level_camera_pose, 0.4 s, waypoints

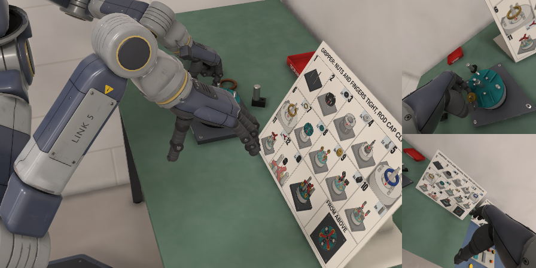R 3 538 619, 0 100 0, 96 0 28, 96, tips 15 -12 123, 21 106 124, 4 106 125, -13 107 122, -28 104 102. L -3 782 1135, 0 100 -1, -91 0 -41, 13, tips 18 -28 124, 15 -67 125, 7 -44 64, -10 -41 57, -22 -41 52. Base. Camera 865, -1 64 77, 100 2 0
R501634405500600500596500528096t500500500i500500500m500500500r500500500l500500500 L499696534500600499409500459013t500500500i500500500m500500500r500500500l500500500 B500500500

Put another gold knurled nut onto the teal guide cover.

L499696534500600499409500459017t497503500i500498500m500500506r500501506l501502503
